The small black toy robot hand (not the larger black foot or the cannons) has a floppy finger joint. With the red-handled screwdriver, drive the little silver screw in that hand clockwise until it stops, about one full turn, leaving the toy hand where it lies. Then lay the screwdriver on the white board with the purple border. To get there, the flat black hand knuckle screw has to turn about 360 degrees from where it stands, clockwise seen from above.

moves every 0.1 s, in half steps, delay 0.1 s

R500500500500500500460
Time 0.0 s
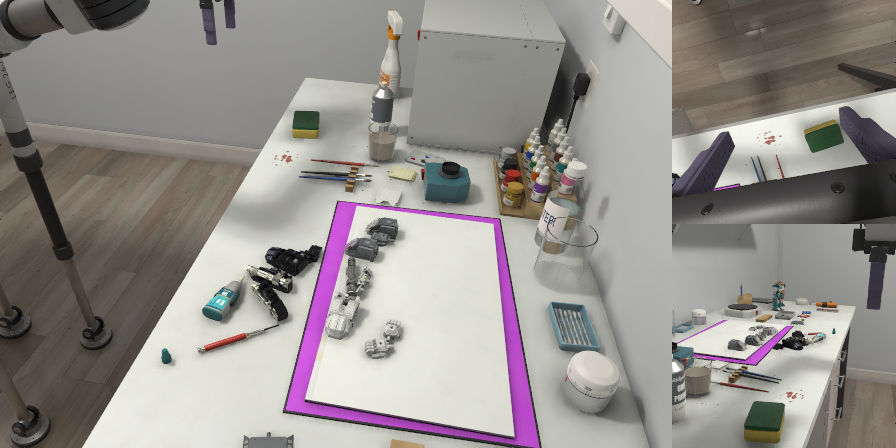C536 R442596547500600500518500598110e418554462

R501504487500512500460
R502510467500532500460
R506516438500560500500
R510524415500582500500
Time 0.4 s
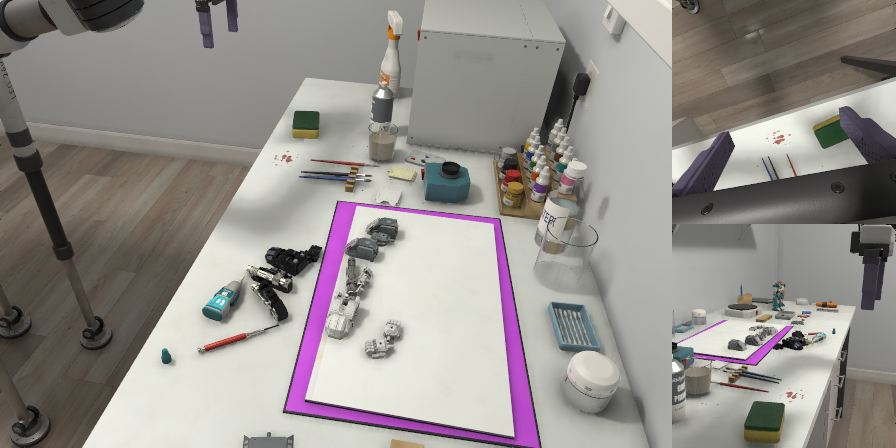C536 R442597543500600500533500595110e417554459

R511528399500596500500
R511530395500600500500
R511528395500602500460
R511530395500602500460
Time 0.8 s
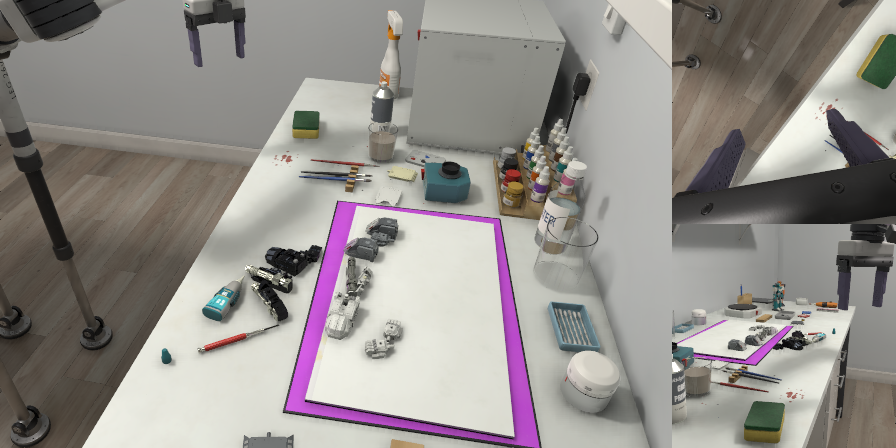C536 R444604520500600500589500545072e404552440

R511530395500602500473
R511530395500602500500
R511528395500602500500
R510528393500600500500e438508451
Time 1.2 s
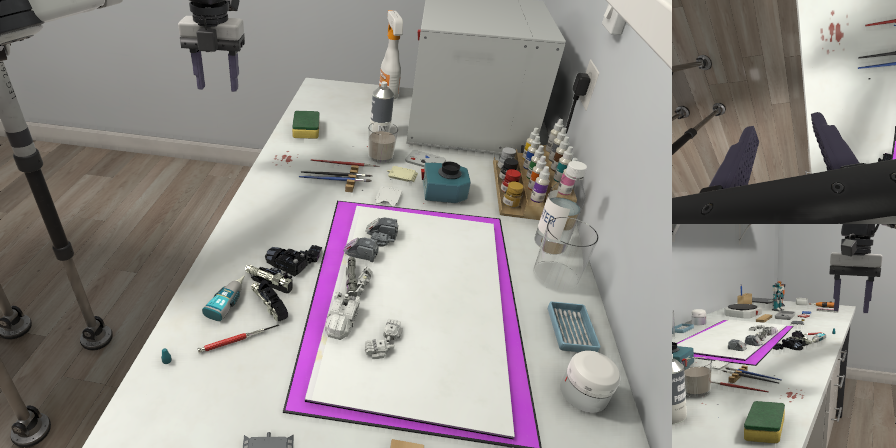C536 R446609501500600501598500482049e393551430

R511528395500600500500e445524452
R509530396500602500500e446520459
R509530396500602500500
R511530395499600498500
